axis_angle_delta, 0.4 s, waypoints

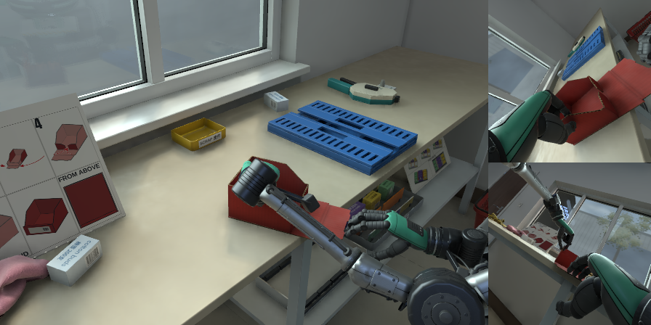R 404 50 785, 79 13 -59, 60 -1 80, 59, tips 15 10 125, 21 85 126, 4 84 125, -13 84 122, -27 82 111. L 625 91 873, 27 -28 -92, -4 95 -30, 0, tips 16 -43 122, 17 -54 124, 7 -45 63, -10 -43 56, -22 -41 51. Base. Camera 385 792 1410, 32 -80 -51, -93 -37 0

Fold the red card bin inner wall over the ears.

right position: 0.2 0.5 -3.0; rotation: 0.73 -0.64 0.24 9.1; gripper: 4.9; thumb: 0.0 0.2 0.0; index: 0.0 -0.3 -0.1; middle: 0.0 -0.2 -0.1; ring: 0.0 -0.2 0.0; little: 0.0 0.2 -0.2
left position: 0.0 0.0 -0.6; rotation: 0.29 0.96 0.01 0.5; thumb: 1.1 -1.9 -1.0; index: 0.5 2.5 -1.4; middle: 0.0 0.0 0.1; ring: 0.0 0.0 0.0; little: 0.0 0.0 0.0
base: 0.0 0.0 0.0
